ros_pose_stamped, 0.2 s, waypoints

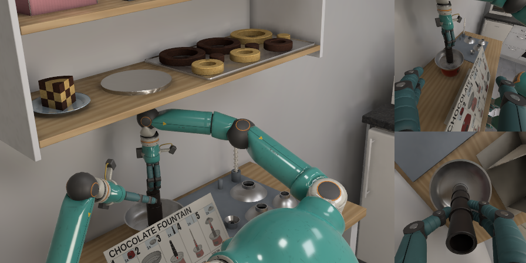R 579 -60 1123, 0 0 -100, -86 51 0, 27, tips 0 -23 145, 12 20 146, -12 23 146. L 385 180 1253, 35 -75 -56, -91 -42 0, 126, tips 0 75 145, 12 -74 147, -12 -74 147. Base. Camera -709 924 2002, 67 -62 -40, -69 -72 -4
right_pose: {position: {x: 0.5793, y: -0.0595, z: 1.1225}, orientation: {x: -0.494, y: 0.869, z: 0.001, w: 0.001}}
right_gripper: {position: 0.0274}
right_thumb: {thumb_x: 0.0000, thumb_y: -0.0230, thumb_z: 0.1447}
right_index: {index_x: 0.0115, index_y: 0.0204, index_z: 0.1458}
right_middle: {middle_x: -0.0115, middle_y: 0.0226, middle_z: 0.1463}
left_pose: {position: {x: 0.3852, y: 0.1800, z: 1.2535}, orientation: {x: 0.743, y: -0.475, z: 0.398, w: 0.253}}
left_gripper: {position: 0.1261}
left_thumb: {thumb_x: 0.0000, thumb_y: 0.0752, thumb_z: 0.1454}
left_index: {index_x: 0.0115, index_y: -0.0741, index_z: 0.1465}
left_middle: {middle_x: -0.0115, middle_y: -0.0741, middle_z: 0.1465}
base: {forward: 0.0000, left: 0.0000, turn_left: 0.000}

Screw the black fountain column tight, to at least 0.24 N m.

right_pose: {position: {x: 0.5794, y: -0.0564, z: 1.1225}, orientation: {x: -0.273, y: 0.962, z: 0.001, w: 0.002}}
right_gripper: {position: 0.0129}
right_thumb: {thumb_x: 0.0000, thumb_y: 0.0109, thumb_z: 0.1277}
right_index: {index_x: 0.0115, index_y: -0.0053, index_z: 0.1349}
right_middle: {middle_x: -0.0115, middle_y: -0.0063, middle_z: 0.1343}
left_pose: {position: {x: 0.3853, y: 0.1809, z: 1.2535}, orientation: {x: 0.743, y: -0.475, z: 0.398, w: 0.253}}
base: {forward: 0.0001, left: 0.0000, turn_left: 0.000}
